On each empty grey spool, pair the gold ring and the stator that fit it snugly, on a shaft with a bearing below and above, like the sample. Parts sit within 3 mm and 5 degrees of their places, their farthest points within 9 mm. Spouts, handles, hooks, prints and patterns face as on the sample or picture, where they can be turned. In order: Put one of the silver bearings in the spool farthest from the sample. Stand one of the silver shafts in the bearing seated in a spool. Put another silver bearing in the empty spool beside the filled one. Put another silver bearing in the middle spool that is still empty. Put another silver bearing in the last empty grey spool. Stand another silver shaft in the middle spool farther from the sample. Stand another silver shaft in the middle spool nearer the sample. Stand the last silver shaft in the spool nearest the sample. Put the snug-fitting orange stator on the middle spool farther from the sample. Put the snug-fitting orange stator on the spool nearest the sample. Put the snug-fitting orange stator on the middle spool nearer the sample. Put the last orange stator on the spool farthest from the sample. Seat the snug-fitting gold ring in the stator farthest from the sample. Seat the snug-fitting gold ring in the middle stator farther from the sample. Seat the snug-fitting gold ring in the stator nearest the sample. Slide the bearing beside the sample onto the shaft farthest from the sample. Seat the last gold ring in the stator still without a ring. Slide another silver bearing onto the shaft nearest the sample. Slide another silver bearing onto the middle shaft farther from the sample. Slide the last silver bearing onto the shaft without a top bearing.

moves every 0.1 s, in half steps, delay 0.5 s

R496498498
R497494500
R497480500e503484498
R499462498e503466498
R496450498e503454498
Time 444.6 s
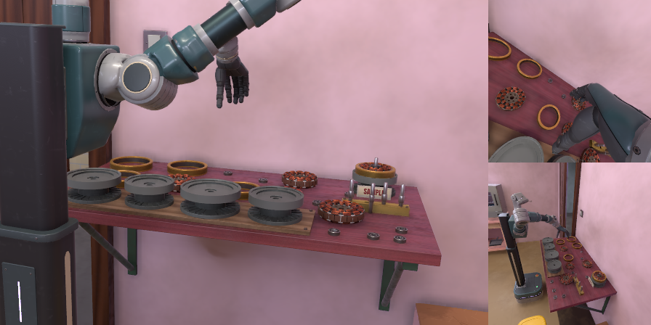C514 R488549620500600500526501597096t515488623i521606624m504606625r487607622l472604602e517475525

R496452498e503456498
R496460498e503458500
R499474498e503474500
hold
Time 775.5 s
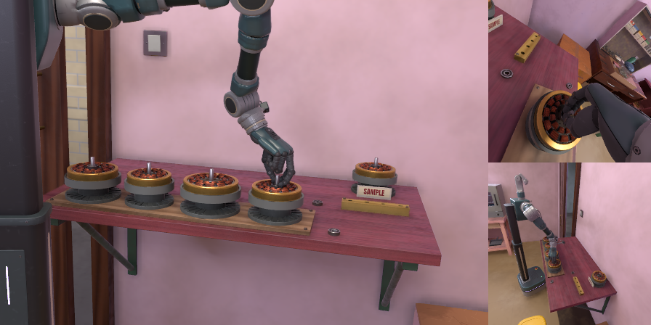C514 R523593582498600501589502455004t517541620i523554622m504565626r490542556l478542551e502477546

R499478502t498491503i501507503m502501500r499499506l501499504
Rt498491504i501507503l501499503
Ri500505501l501498503
Rt499496501i500504501r500500502l501498503
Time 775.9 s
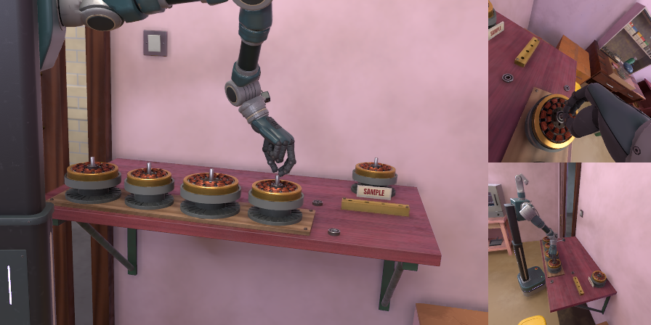C514 R522584582498600501589503455006t517540620i523556622m504566626r491541557l478541552e500473539

Rr500500502
Rm501500500r500500502l500500502 B499499500
Rr500500502 B494496496
B484489488
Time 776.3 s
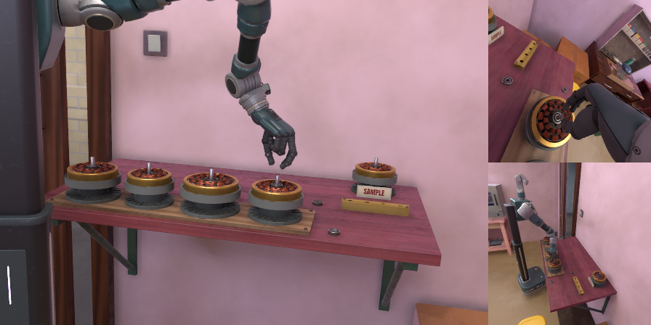C514 R522581583497600501589503455021t516529624i524564625m506567626r490540562l479539556e500471537

Rl500501501 B472481478
R504500491 B460474470
B452468464
B446465460
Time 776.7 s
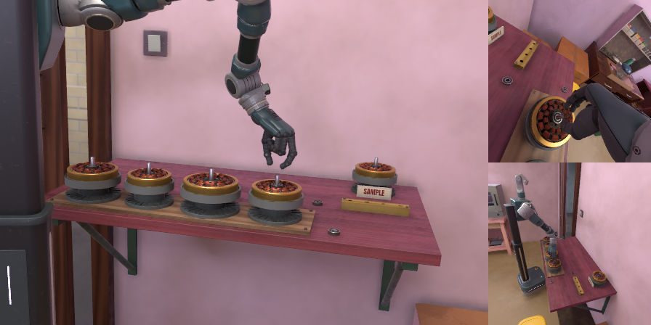C514 R523581582498600501589503455024t515528624i524566626m506566626r490540565l479538558e500471536

B444464459
B445466460
B450468463
B457472467
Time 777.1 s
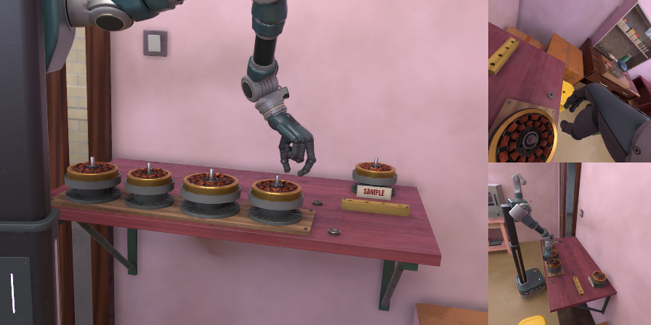C514 R538581557498600501585503448024t515528624i524566626m507566626r490540566l479539559e511471513

B466477474
B476485482
B488492491
hold
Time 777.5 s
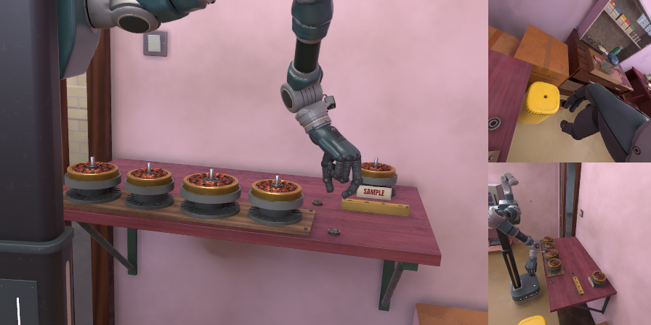C514 R556581518498600502579503439024t515528624i524566626m507566626r490540566l479539559e525471478

hold
hold
hold
hold
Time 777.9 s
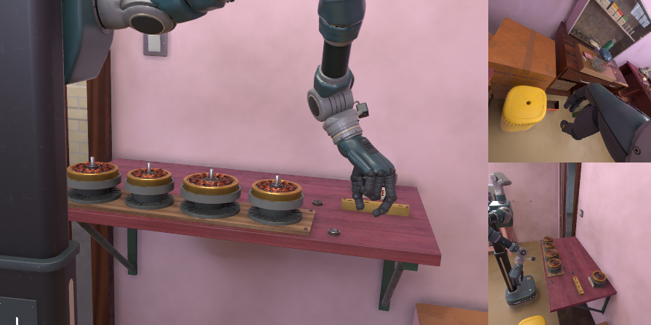C514 R563581497498600502575503434024t515528624i524566626m507566626r490540566l479539559e530471459

hold
hold
hold
R496494518500492500500
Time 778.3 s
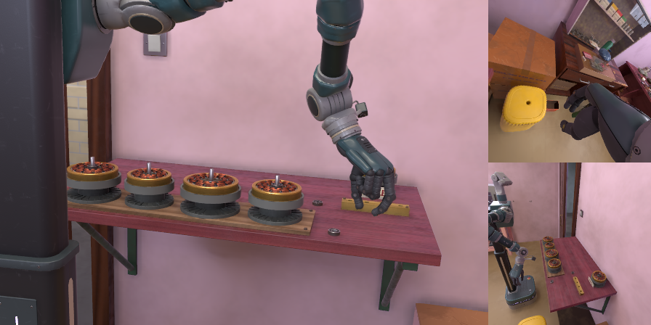C514 R563581499498600502575503434024t515528624i524566626m507566626r490540566l479539559e529471460

R495492537500482500500
R493504561500472500500
R492522577499466498500
R493534586499460498500
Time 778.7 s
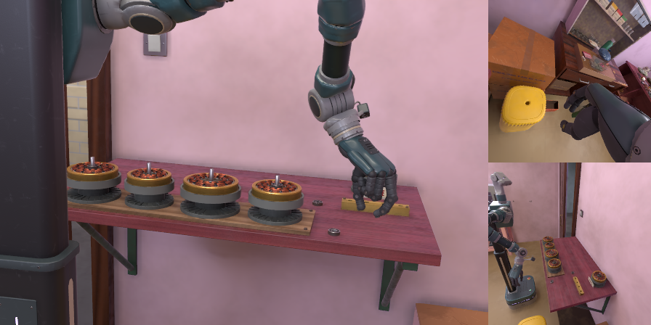C514 R563581498498600502575503434024t515528624i524566626m507566626r490540566l479539559e530471460

R491538587499460498500t500497500i500503500m500503500
R491538587502460499500t500491500i500508500m500508500
R490536585502460499500i500508500
R490536585501458497500
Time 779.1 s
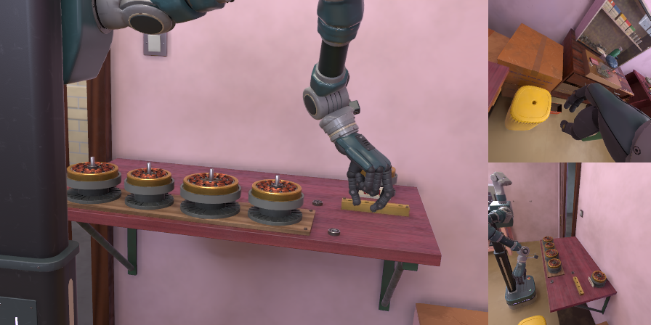C514 R562582509498600502586503448024t515528624i524566626m507566626r490540566l479539559e532474465

R490536585501458497500
R491538587500460500500
R492536584500460500500
R491536583501460497500
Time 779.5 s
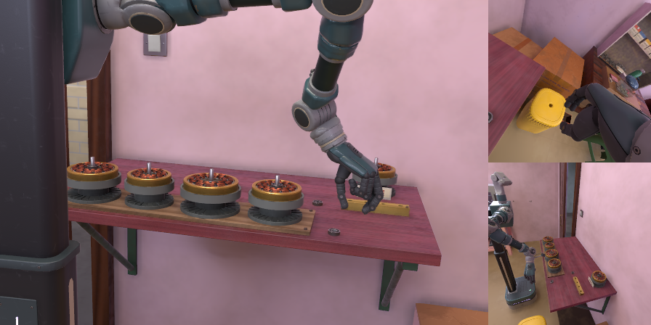C514 R561590527498600501597502475037t515521624i524573626m507573626r490540566l479539559e537481476

R492534577501462497500
R493534566502468499500
R494532551502476499500
R495528532502484499500
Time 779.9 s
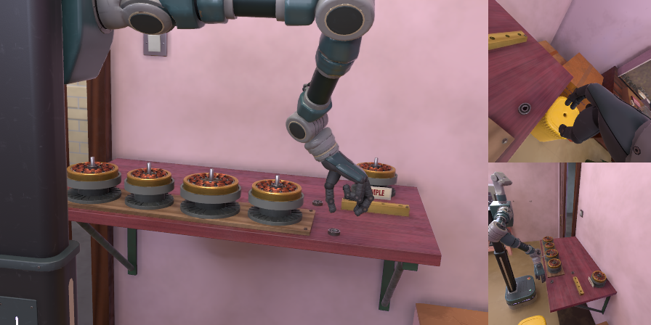C514 R559598545498600500600502504041t515519624i524575626m507574626r490540566l479539559e540489487

R496520518500490500500
R497510506
hold
hold
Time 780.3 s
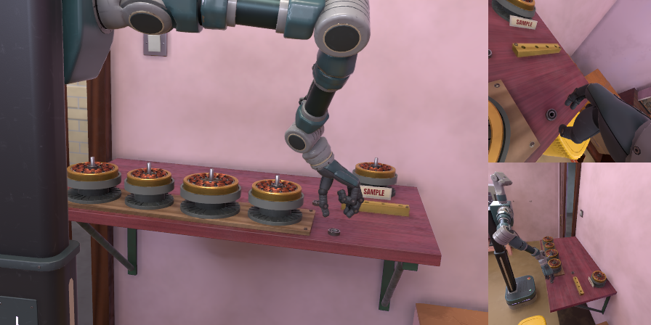C514 R558606559499600501596501527041t515519624i524575626m507574626r490540566l479539559e541495496

hold
hold
hold
hold
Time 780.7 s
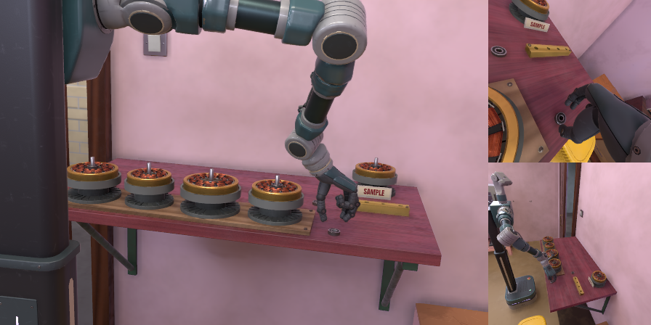C514 R558609562499600500595501532041t515519624i524575626m507574626r490540566l479539559e541498499

R498498496
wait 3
R501516497
R503534494
R502538495
R500530496t500503501i500497500m500496500
R497518499t500505501i500494500m500494500
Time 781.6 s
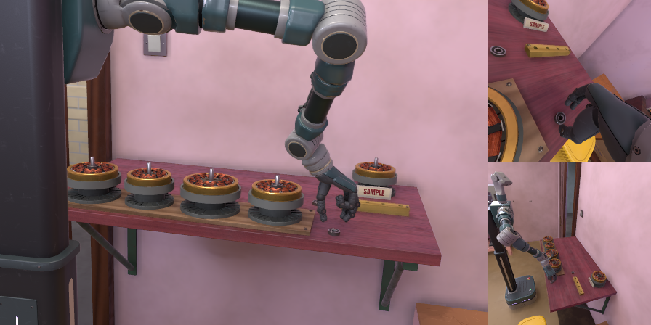C514 R558608561499600500595501531041t515519624i524575626m507574626r490540566l479539559e541497498

R497508499t500505500
R497502499t500506500i500494500m500494500
Rt500506500i500494500m500494500
Rt500505500i500494500m500494500
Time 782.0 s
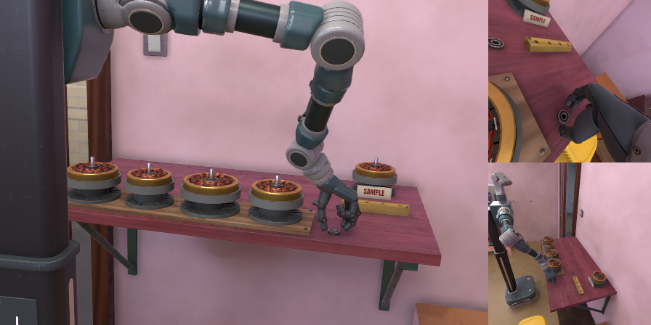C514 R559615561499600500595501531040t515519624i524574626m507574626r490540566l479539559e540501502

R499500498499500498500t500507500i500494500m500494500
Rt500505499i500498499m500498499
Rt501510497i499497498m499497498r500500499l500500499
Rt501515496i499495498m499495497r500500497l501500497
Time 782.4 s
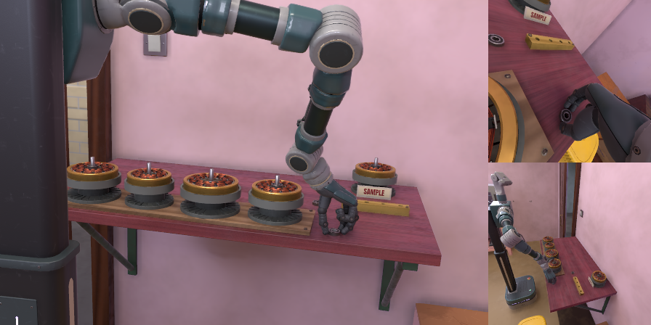C514 R559617561499600501595501531027t515524625i524566626m507566626r490540566l479539559e540502502

Rt501516496
Rt501514497i499494499m500494498r500500497
Rr500500497l501500498
R499496498l500500498
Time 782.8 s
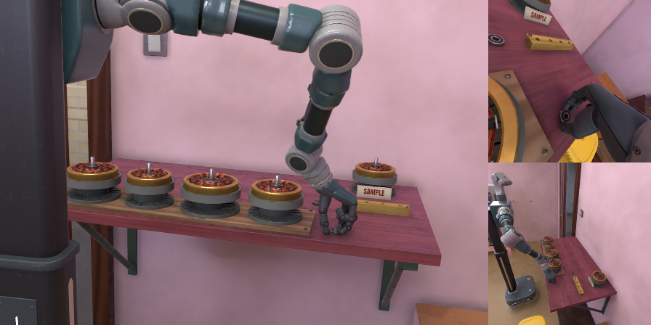C514 R559616561499600500595501531024t515525625i524564625m507564626r490540565l479539559e540502503

R496478500502498499500r500500497l500500498
R491456505i499493498r500501497l500500498
R475430514500494500500
R462412523500490500500r500501498l500501498
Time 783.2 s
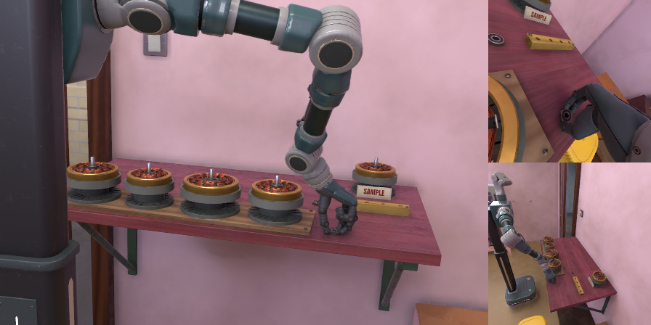C514 R559617561499600500595501531023t515526625i524564626m506564625r490540562l479539556e540502503

R451404532500486500500
R444408535500486500500
R435420540500484500500r500501499l500501499
R425432546500480500500
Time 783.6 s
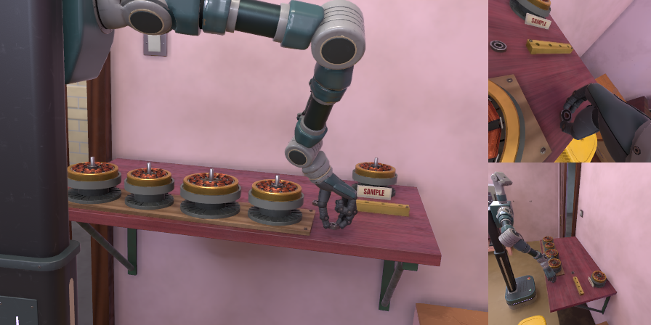C514 R557609562499600500594501533023t515527625i524564626m506564625r490540559l479539553e540498499

R415446549500478500500
R407458551500476500500r499501499l500501499
R403470551500474500500
R399478549500474500500e500514550
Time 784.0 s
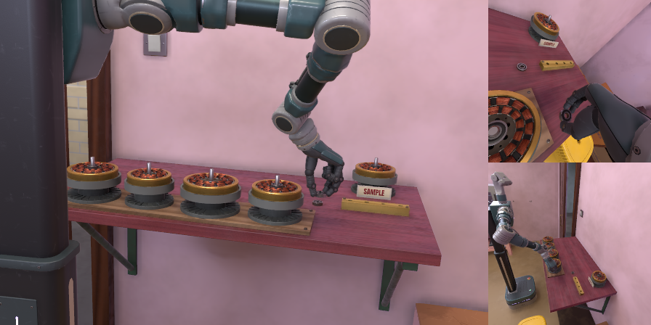C514 R546590570500600501590500543023t515527625i524564626m506564625r490541557l478540552e541492494

R396482544501474502500
R395480542501474502500
R392484537498474501500
R391484535500474500500
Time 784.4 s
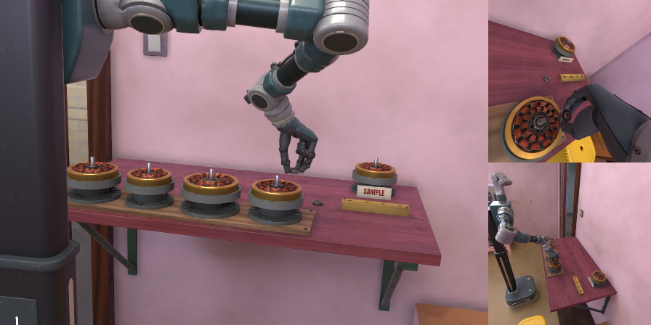C514 R528581580500600500582500558023t515527625i524564626m506564625r490542556l478542551e541495499

R390484533500474500500
R390484529501472502500e481516565
R390484524501472502500
R390484520500474500500
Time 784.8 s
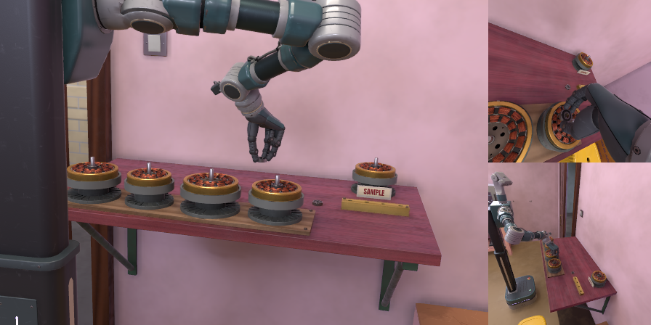C514 R507578589499600500570500572023t515527625i524564626m506564625r490542556l478542551e540498511

R386484517500474500500
R387484514500474500500e460514577
R387484510501474502500
R388484507503474501500
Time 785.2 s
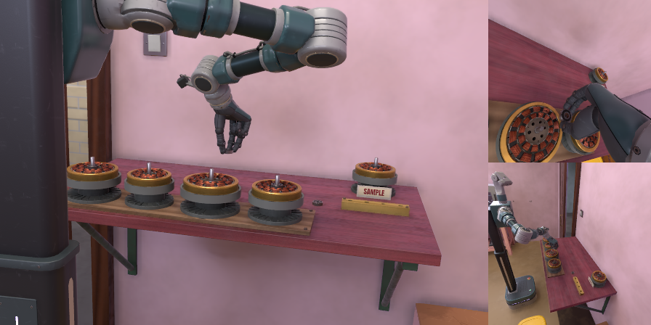C514 R485574595499600500555500584023t515527625i524564626m506564625r490542556l478542551e536503525

R390486504500476500500
R398490501500478500500e446514564
R418508500500482500500e454516548
R442524498500488500500e466520530
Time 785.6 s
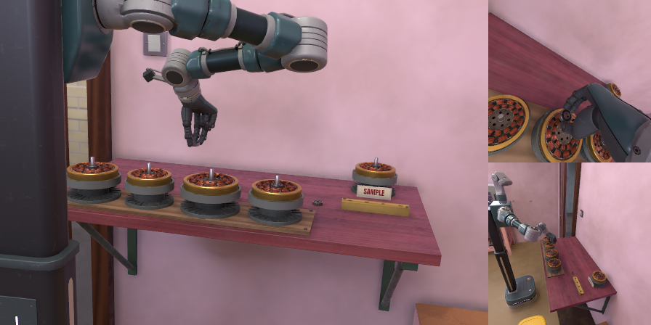C514 R462571598499600500538500592023t515527625i524564626m506564625r490542556l478542551e528506541

R469528497500494500500e482520512
R486522496501496502500e492510502
R496514497
hold
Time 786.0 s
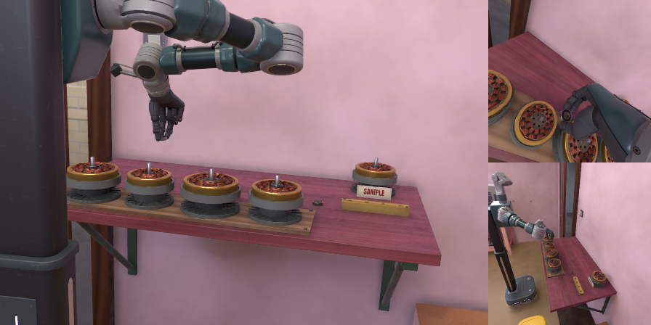C514 R442570599499600500523500597023t515527625i524564626m506564625r490542556l478542551e517510554

hold
hold
Rt500513497r500501500
hold
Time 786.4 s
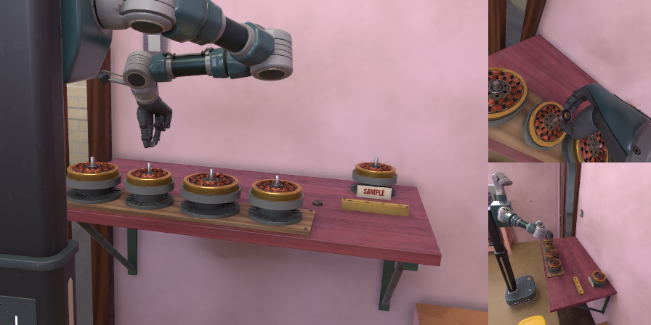C514 R438575599499600500520500598023t515527625i524564626m506564625r490542556l478542551e514513556

hold
R497522499499500498500
R497542499
R496548497499500498500
R498536496
R498524496
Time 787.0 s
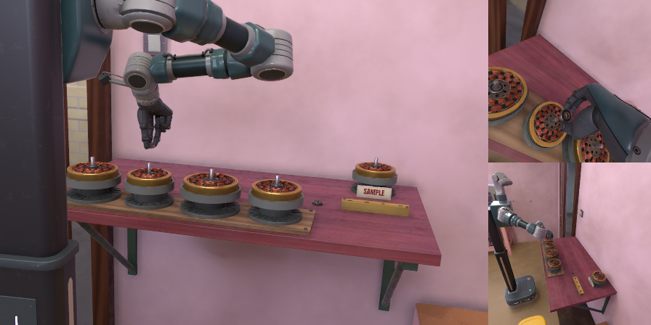C514 R438575599499600500520500598023t514527625i524564626m506564626r490543556l478542551e514513556

R499514498
R497508499
R496508497
R496508497
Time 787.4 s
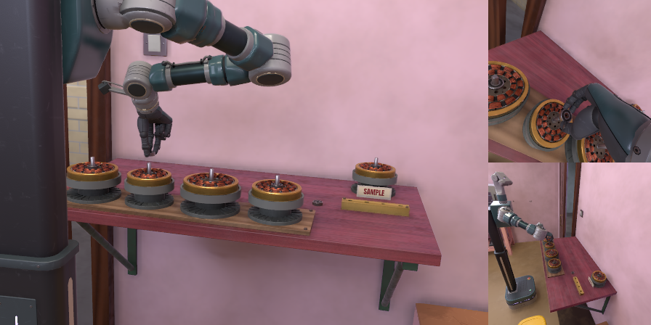C514 R438582599500600500520500598023t514527625i524564626m506564626r490543556l478542551e513517555

R499506498
R499504498
hold
hold
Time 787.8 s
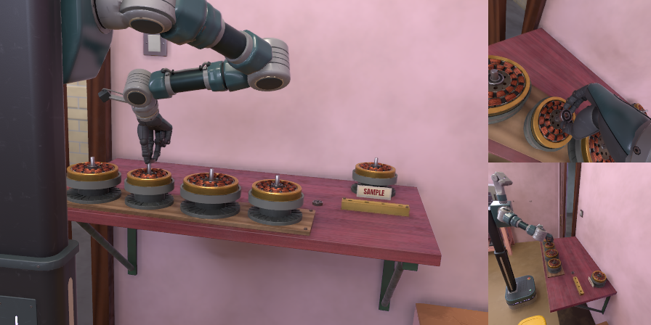C514 R438586599499600500520500598023t514527625i524564626m506564626r490543556l478542551e512519555

hold
R499510498
R499520498
R499524498e494506501
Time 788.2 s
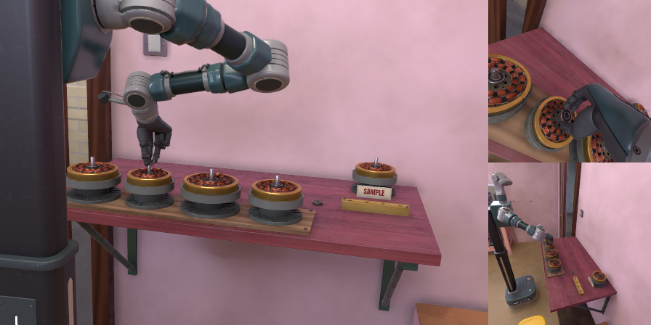C514 R438587599499600500520500598022t514527625i524564625m506564626r490543556l478542551e512519555

R499522498t501510497i499495498m500495498
R499516498t500503499i500498499m500498499
Rt500499500i500501500m500501500
Rt500499500i500502500m500502500
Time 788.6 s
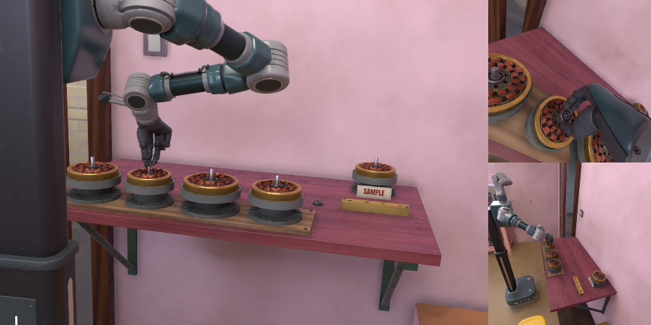C514 R438589599499600500520500598022t514527625i524564625m506564625r490543556l478542551e512520554

Rt500499500i500502500m500503500
Rt500498500i500503500m500503500
Rt500495500i500506500m500506500r500499501l500499501
Rt501494500i500506500m500506500r500500503
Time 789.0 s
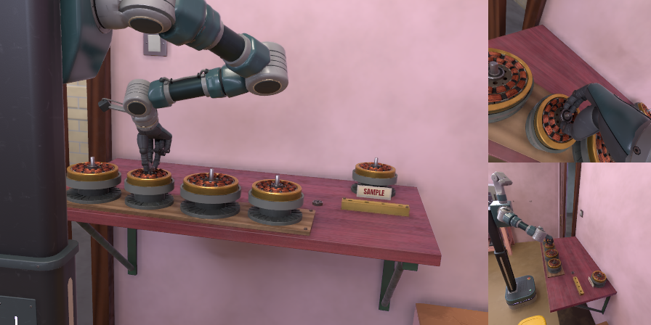C514 R438592599499600500520500598024t514525624i524564625m506564625r490543556l478542551e511521555

Rm500504500r500499504l501498505
Rt501496500r500497504l501499503
R496498497r500498506l501499506
R496486497499500498500
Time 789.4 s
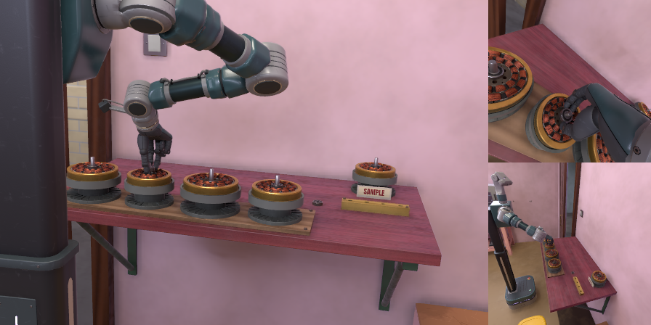C514 R438592599499600500520500598030t514524624i524568625m506568625r490543556l478542551e511521555

R496476497497500499500t500502500l500499504
R497480499t500503500r500500502l500500502
hold
hold
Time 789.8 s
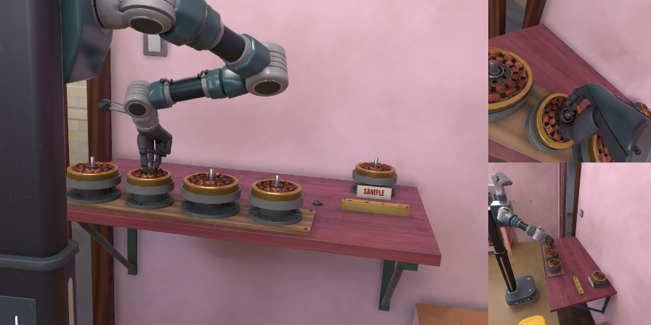C514 R438592599499600500520500598039t515518624i524572625m506572625r490540562l478540555e511521555

hold
R496498497t500505500i500495500m500495500
Rt500511500i500489500m500489500
Rt500512500i500489500m500488500
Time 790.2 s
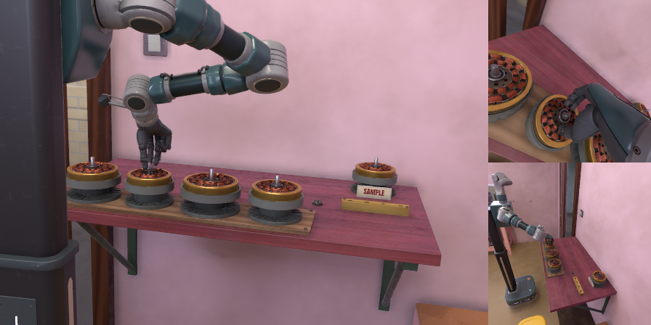C514 R438589599500600498520502598036t515521624i524572625m506572625r490540566l478539559e512520555

R498500496m500496500
Rt500506498i499497499m500497498l501500499
Rt501515495i498494498m499492496r500500497l501500498
Rt503524489i498489495m499486493l501500497
Rt503523489i498489496m499488495r500500497
R498500501t503522490i498487496m500491497r500500497l501500498
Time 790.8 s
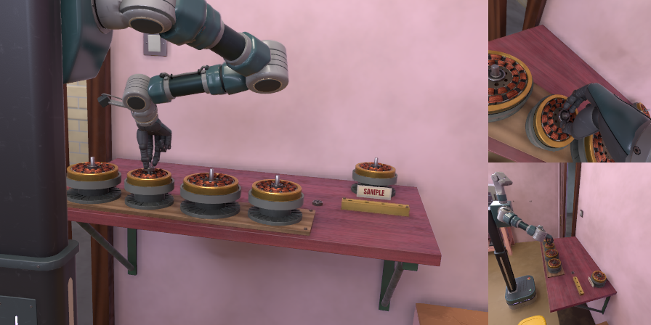C514 R438588599500600499520501598016t515531624i524562625m506563626r490540566l478539559e512520555

R497504499t502520491i498486495m500495499r500500497l501500498
R497512499t502521491i498484494m500498501l500500498
R499520498t502520492i498485495m500502503r500500497l500500498
R499528498t502516494i498489497m500500502l500500498
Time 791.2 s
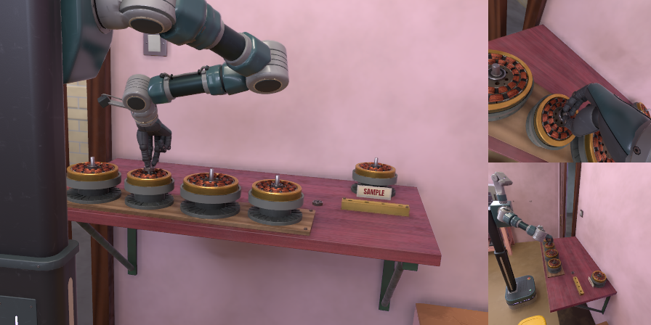C514 R438589598500600498520502598001t516541621i523558624m506554621r490540563l479539557e512520555

R499534498t501508497i498494498m501504503r500501497l500501498
R499542498t500500501i498498500m501508505r500501497l500501498
R501548497t499497501i499500500m501510506l500501498
R501544497t499496502m501510506r500502500l500501500e495512498
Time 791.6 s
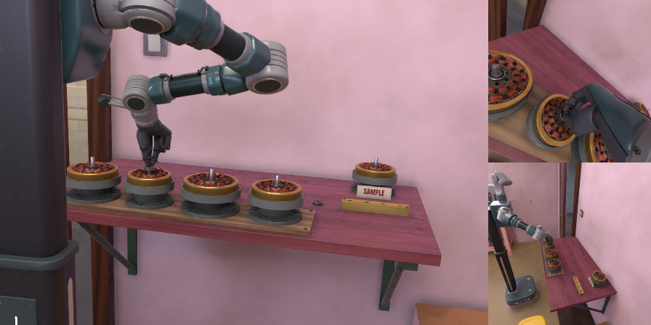C514 R438589598499600499520501598000t516542621i524557624m505547619r490540560l479539555e512520555

Rt499496501i499501501r500501502l500500502e498504501
Rr500500504l501499503
Rt499497501l501499503
R501530497
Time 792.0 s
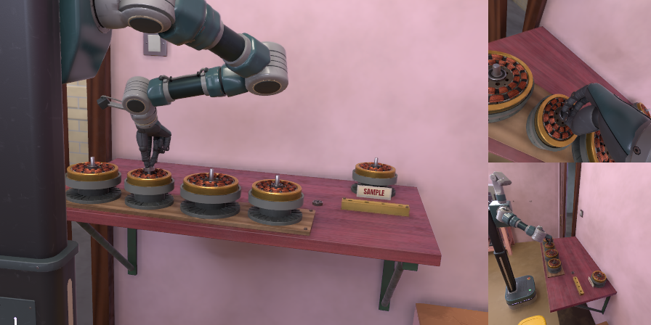C514 R438591598499600500520500598000t517541622i524556624m505547620r490541557l478540552e511522554

R501536497
R501542497
R501544497
Rt499498501
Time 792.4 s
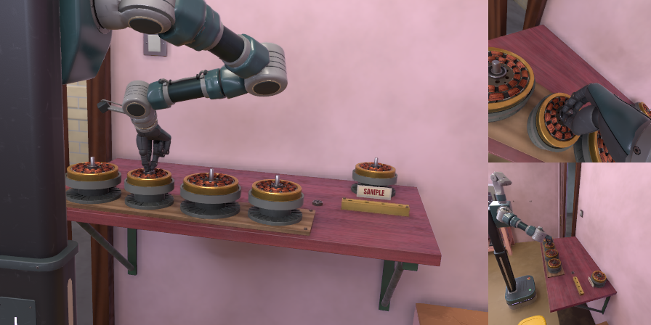C514 R438592599499600500520500598000t516540623i524556624m505548620r490541559l479540554e511521555

Rt499499501
Ri500501500
hold
R503550496l500500499
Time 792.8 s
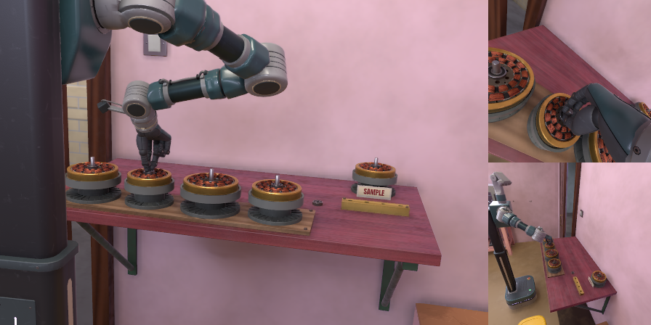C514 R437592599499600501520499598000t516540623i524555624m505547620r490541561l479540555e511522555

R503556496t499501500m501508504r499501499
R503558496t500503499i499499500m501507504r499501498l500501498
R498504505500500500500t500504499r500501497
Rl500501498
